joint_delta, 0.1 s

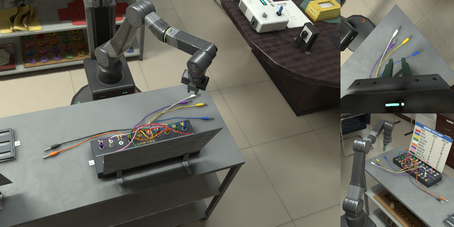R joints -31 36 44 13 104 73, 549 280 164, -18 14 -97, 63 78 0, 23. Torso joints 227. Base. Camera 1375 -250 1232, -54 29 -79, 33 94 12

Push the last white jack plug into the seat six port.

R505486530569481568500 B500500500
